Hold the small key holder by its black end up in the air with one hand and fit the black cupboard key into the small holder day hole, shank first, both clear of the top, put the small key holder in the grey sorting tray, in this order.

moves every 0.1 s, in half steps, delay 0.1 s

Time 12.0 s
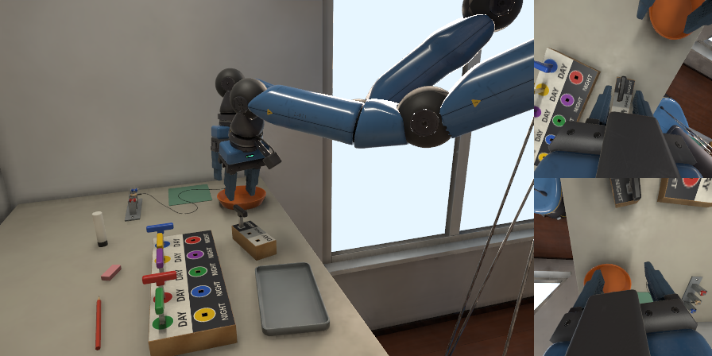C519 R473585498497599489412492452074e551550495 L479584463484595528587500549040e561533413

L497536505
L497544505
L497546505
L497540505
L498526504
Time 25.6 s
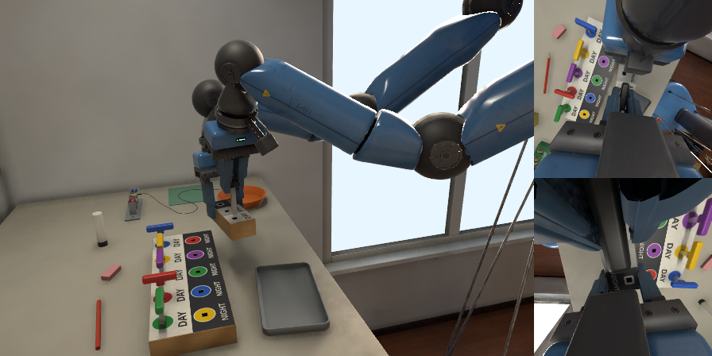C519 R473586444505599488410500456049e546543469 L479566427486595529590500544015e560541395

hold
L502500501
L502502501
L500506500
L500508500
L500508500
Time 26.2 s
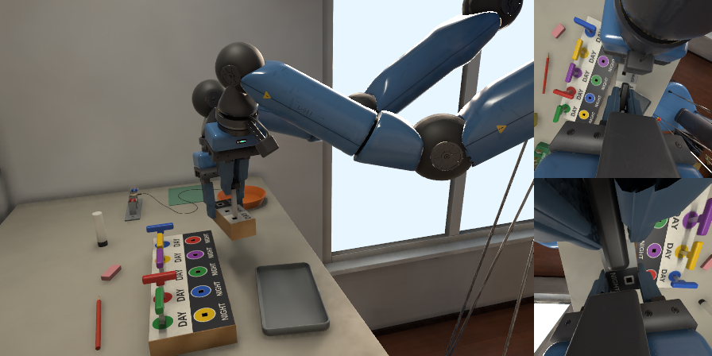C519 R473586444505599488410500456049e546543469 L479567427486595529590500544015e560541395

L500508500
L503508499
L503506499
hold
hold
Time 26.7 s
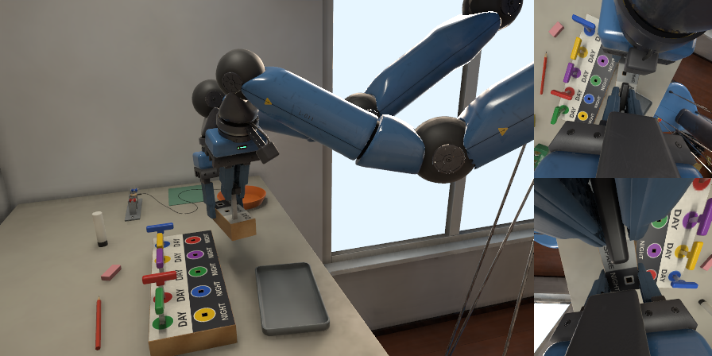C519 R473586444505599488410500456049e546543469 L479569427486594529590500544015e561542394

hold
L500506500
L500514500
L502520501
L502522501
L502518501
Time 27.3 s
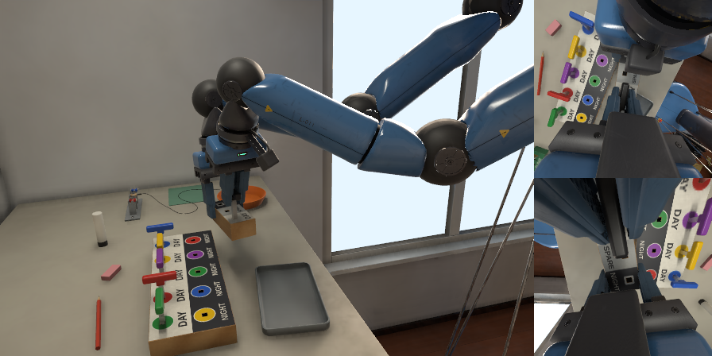C519 R473586444505599488410500456049e546543469 L479573427486595529590500544015e561543394

L500510500
hold
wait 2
L503498499500500500522
hold
L500500500
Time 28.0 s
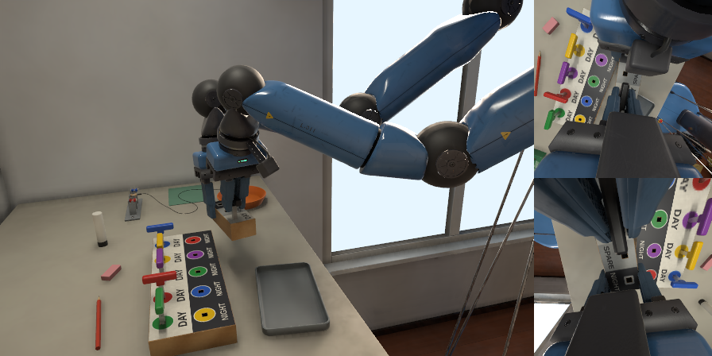C519 R473586444505599488410500456049e546543469 L479575427486595529590500544015e562544394

L500500500
hold
hold
L502492501
L503482499
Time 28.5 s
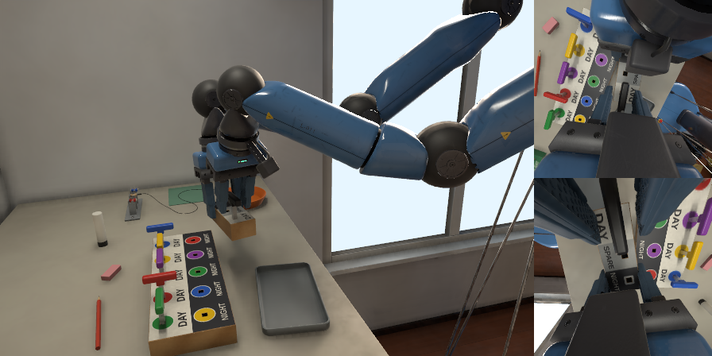C519 R473586444505599488410500456049e546543469 L479575427486595529590500544037e562544394

R503498499 L503468495
R504498497 L503456486
R513500489500504500500 L505456469501498503500
R527504476500508500500 L509466446500498504500
R540508458498514499500 L512480422501498507500
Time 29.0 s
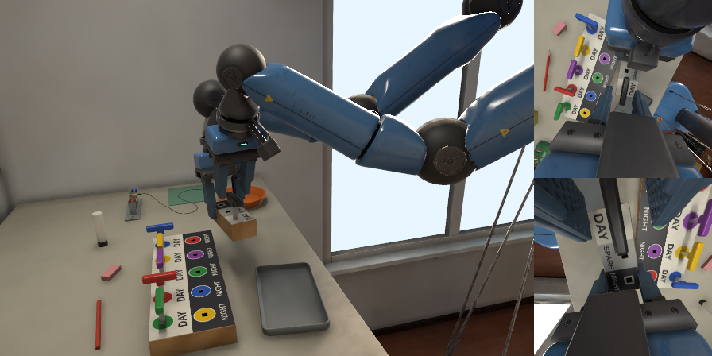C519 R474587443505599488410500457049e547544469 L479566424484594529590501544037e561543393

R555510443498518499500 L513490407502498510500
R564512435500520500500 L514498401502498510500
R567512434501522498500 L513498398500496509500
R566514436499522497500 L513498398500496509500
R563518436498522499500 L513500400500498509500
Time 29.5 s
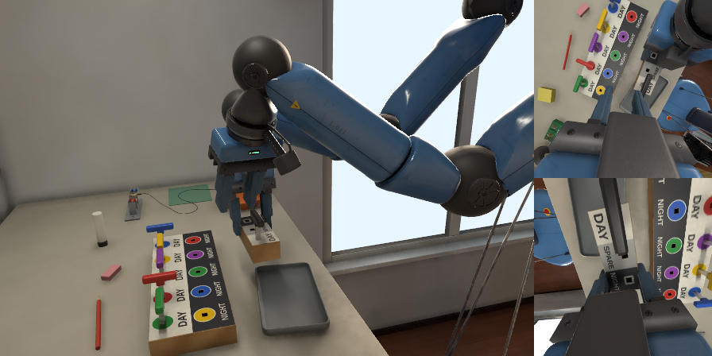C519 R491590426503599488403500476049e561556462 L483563395475592529588509547037e567552377

R554524445498518499500 L511500411500498509500
R540534460498514499500 L509498428501498507500
R524536476500508500500 L508500452500498504500
R512532490500504500500 L503500477
R504522497 L499498493
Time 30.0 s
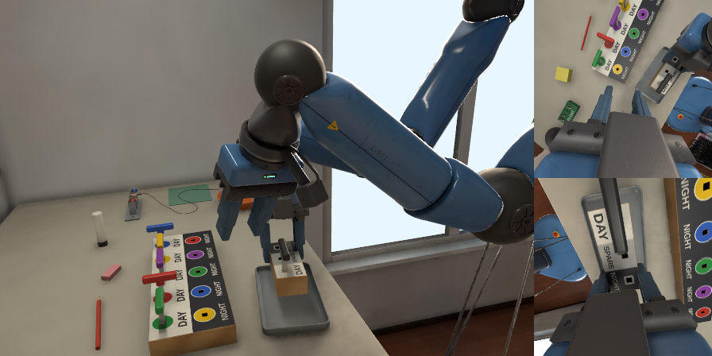C519 R502599415501599488401500489049e569561459 L486563376468590529586515549037e570554369

hold
hold
hold
hold
hold
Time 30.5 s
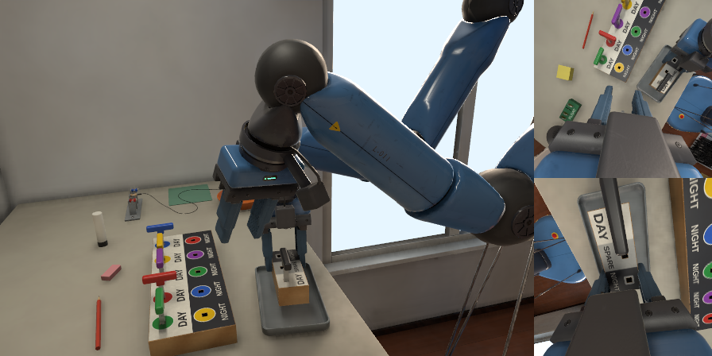C519 R502601415501599487401500489049e570562459 L485563375468590529586515549037e570554369

R499508502
R501518503 L502500501
R501526503
R500526500
R500520500
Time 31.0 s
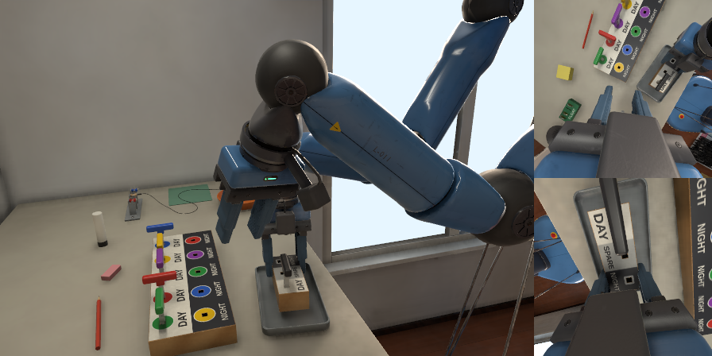C519 R502605415502599487401500489049e570562460 L485563375468590529586515549037e570554369

R500510500
hold
R502500501
hold
hold
R502502501500500500518
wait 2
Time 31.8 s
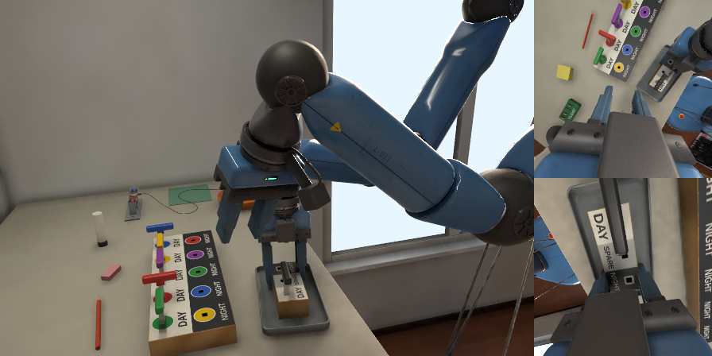C519 R502608415501599487401500489049e571563460 L486563375468590529586515549037e570554369

hold
hold
hold
R500498500
hold
R500492500
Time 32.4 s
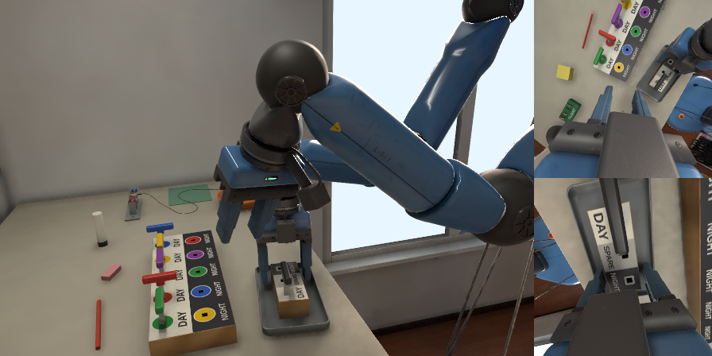C519 R502608415501599487401500489067e571563460 L486563375468590529586515549037e570554369

R500484500
R500470500
R501456503
R498442504498500504500
R496430503494502511500
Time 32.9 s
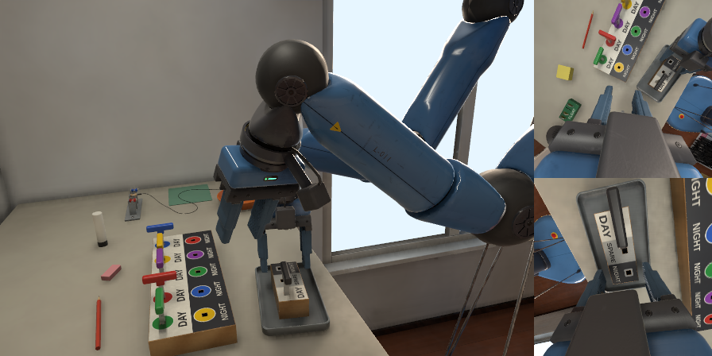C519 R502600415501599487401499489067e570562460 L486563375468590529586515549037e570554369

R496428503491502513500
R496432503489502517500
R496442503489502517500
R497460501492502514500
R497476501495502509500
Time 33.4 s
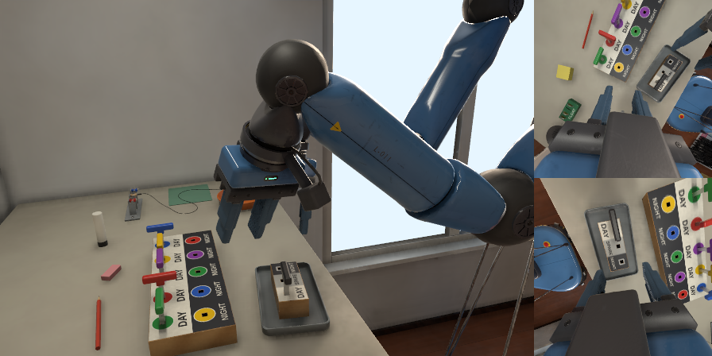C519 R501583416486597478402484492067e571564461 L486563375468590529586515549037e570554369

hold
hold
hold
hold
hold
